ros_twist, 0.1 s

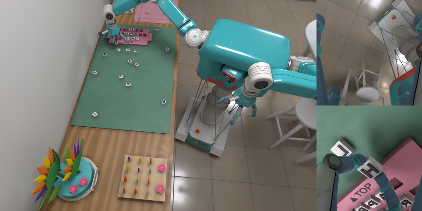R 92 -785 56, 0 1 -100, -96 -29 -1, 22, tips 0 -17 123, 90 0 113, 0 19 123, -88 0 116. L 417 34 271, 0 0 -100, 0 -100 0, 126, tips 0 73 123, 73 0 123, 0 -73 123, -73 0 123. Base. Camera 931 -110 983, -47 -19 -86, -41 91 2

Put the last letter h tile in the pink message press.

right_twist: {linear: {x: -0.191, y: -0.053, z: -0.009}, angular: {x: 0.01, y: -0.05, z: 0.20}}
right_gripper: {position: 0.007}
right_thumb: {thumb_x: 0.000, thumb_y: 0.000, thumb_z: 0.000}
right_index: {index_x: 0.000, index_y: 0.000, index_z: 0.000}
right_middle: {middle_x: 0.000, middle_y: 0.000, middle_z: 0.000}
right_ring: {ring_x: 0.000, ring_y: 0.000, ring_z: 0.000}
left_twist: {linear: {x: 0.000, y: 0.000, z: 0.000}, angular: {x: 0.00, y: 0.00, z: 0.00}}
left_gripper: {position: 0.126}
left_thumb: {thumb_x: 0.000, thumb_y: 0.000, thumb_z: 0.000}
left_index: {index_x: 0.000, index_y: 0.000, index_z: 0.000}
left_middle: {middle_x: 0.000, middle_y: 0.000, middle_z: 0.000}
left_ring: {ring_x: 0.000, ring_y: 0.000, ring_z: 0.000}
cmd_vel: {linear: {x: 0.000, y: 0.000}, angular: {z: 0.00}}
